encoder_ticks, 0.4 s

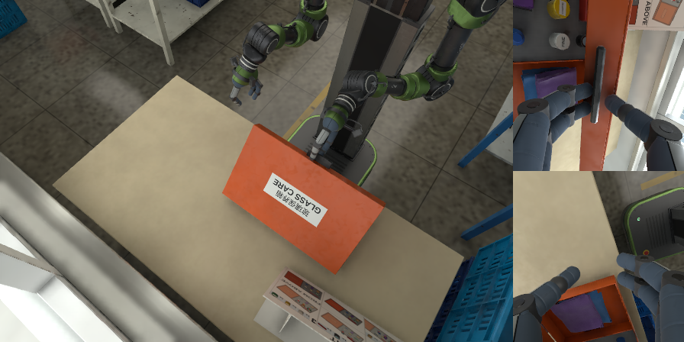R joints -1 -12 135 -10 -84 -166, 418 -234 987, 0 0 -100, -97 26 0, 40, tips 0 -29 146, 12 28 147, -12 28 147. L joints -29 -15 134 -42 -47 -143, 506 97 1069, 66 1 -75, 75 1 66, 13, tips 0 16 145, 12 -15 147, -12 -15 147. Torso joints 690. Base. Camera 1031 268 1964, -37 -27 -89, -61 80 1
2037,1914,3578,1933,1092,154,40,0,-29,146,12,28,147,-12,28,147,1715,1875,3569,1566,1514,420,13,0,16,145,12,-15,147,-12,-15,147,690,0,0,2048

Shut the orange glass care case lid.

2037,1915,3578,1933,1092,154,41,0,-30,146,12,28,147,-12,28,147,1635,1760,3527,1251,1595,746,13,0,16,145,12,-14,147,-12,-14,147,690,0,0,2048
